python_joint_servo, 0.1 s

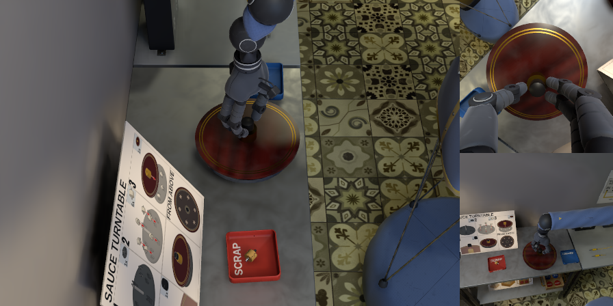R joints 124 9 -107 106 -70 29 135, 649 122 101, -1 0 -100, 62 78 0, 34, tips 0 -29 176, 15 27 178, -15 28 178. Torso joints 452. Base. Camera 555 1321 1422, 7 -64 -77, -99 -10 -1
arm.servo_j([2.159, 0.165, -1.869, 1.844, -1.220, 0.509, 2.355])
arm.gripper.move(0.034)
arm.move_thumb(0.000, -0.029, 0.176)
arm.move_index(0.015, 0.027, 0.178)
arm.move_middle(-0.015, 0.028, 0.178)
torso.move(0.452)
base.move(0.000, 0.000, 0.000)

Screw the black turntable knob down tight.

arm.servo_j([2.190, 0.158, -1.906, 1.851, -1.173, 0.521, 1.976])
arm.gripper.move(0.035)
arm.move_index(0.015, 0.028, 0.178)
arm.move_middle(-0.015, 0.027, 0.178)
